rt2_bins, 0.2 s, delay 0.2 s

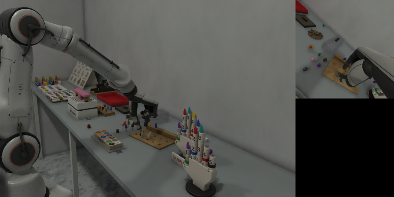R 632 -89 74, 6 -2 -100, 97 -25 6, 10, tips 21 44 177, 22 89 178, 8 62 105, -14 57 94, -30 55 84. Base. Camera -328 -705 508, 82 50 -26, 53 -85 2

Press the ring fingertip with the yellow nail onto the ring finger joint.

0 128 129 126 128 128 128 237 128 128 128 128 128 128 128 128 128 128 128 128 128 128 128 128 128 128
